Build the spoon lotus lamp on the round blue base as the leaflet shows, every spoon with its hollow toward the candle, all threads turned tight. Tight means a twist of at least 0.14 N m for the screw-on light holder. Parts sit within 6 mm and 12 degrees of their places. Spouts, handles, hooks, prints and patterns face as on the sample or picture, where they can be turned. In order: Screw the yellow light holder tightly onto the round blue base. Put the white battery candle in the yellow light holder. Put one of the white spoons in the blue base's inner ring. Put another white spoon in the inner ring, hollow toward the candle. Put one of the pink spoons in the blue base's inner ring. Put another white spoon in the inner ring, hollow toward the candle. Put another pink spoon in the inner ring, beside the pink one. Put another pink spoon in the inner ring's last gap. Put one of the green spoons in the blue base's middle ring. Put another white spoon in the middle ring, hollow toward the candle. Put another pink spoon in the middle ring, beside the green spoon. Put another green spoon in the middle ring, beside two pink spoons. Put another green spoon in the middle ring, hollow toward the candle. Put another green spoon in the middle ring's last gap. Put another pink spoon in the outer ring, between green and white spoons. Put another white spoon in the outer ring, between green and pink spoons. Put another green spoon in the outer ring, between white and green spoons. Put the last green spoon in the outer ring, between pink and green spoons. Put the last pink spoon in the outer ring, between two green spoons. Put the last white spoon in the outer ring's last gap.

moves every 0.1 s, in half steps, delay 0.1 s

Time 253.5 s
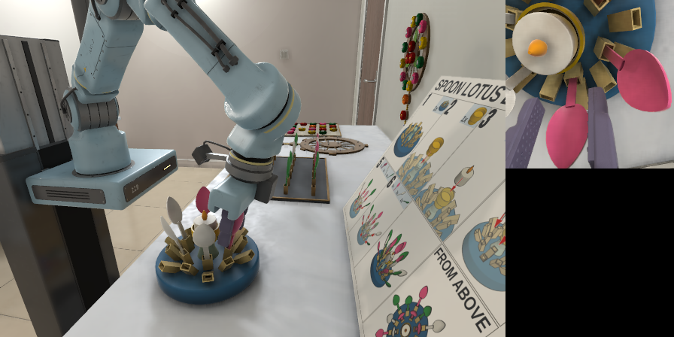C519 R488561349477597507536501593040e446466386

R508474504
R512452508
R514430510500500498500
R519428522498498496500
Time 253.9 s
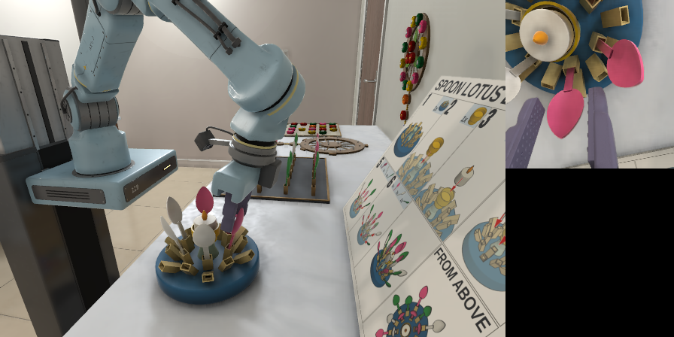C519 R490553351477597507536501593040e446464388

R525442545498496492500
R532466575496494488500
R537484601494494484500
R543500619494492482500
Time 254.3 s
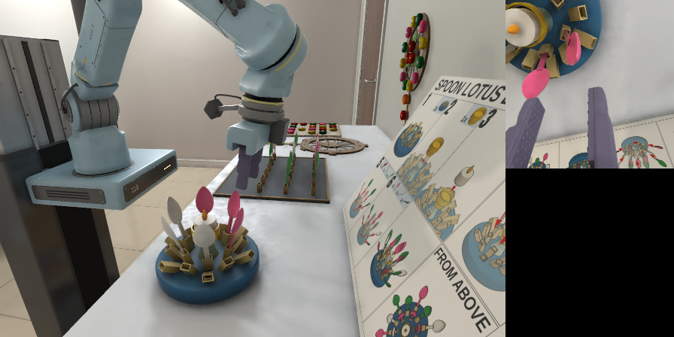C519 R496543363484599504533501594040e443455396

R545510625497492480500e497468552
R545514625497492480500e501474550
R543514627495492480500e507476554
R543512627495492480500e511480558
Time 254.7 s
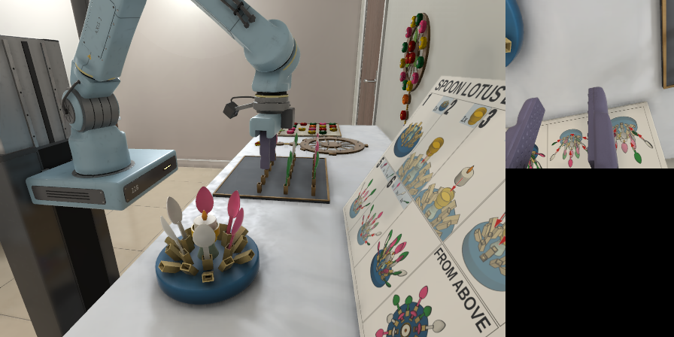C519 R506545389499600500527501596040e443447408

R541512627497492480500
R537512615498494484500
R530514599498496490500
R522520573
